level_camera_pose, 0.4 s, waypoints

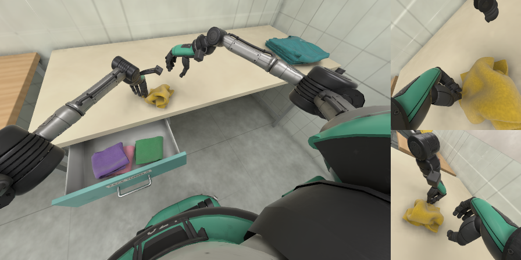R -67 338 536, -27 96 11, -89 -29 35, 40, tips 15 19 124, 21 74 126, 4 75 125, -12 75 122, -28 77 109. L -222 448 504, 0 100 0, 25 0 -97, 0, tips 15 -39 125, 21 -52 126, 4 -51 125, -12 -47 122, -27 -49 109. Base. Head -23 49. Camera 1265, 5 83 56, 100 -6 0
R483585384473596511411471535040t500500500i500500500m500500500r500500500l500500500 L444612376500600500525500403000t500500500i500500500m500500500r500500500l500500500 B500500500 E500500

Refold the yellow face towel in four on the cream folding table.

L442606375499600504525504403000t505462480i498523489m501510495r500499500
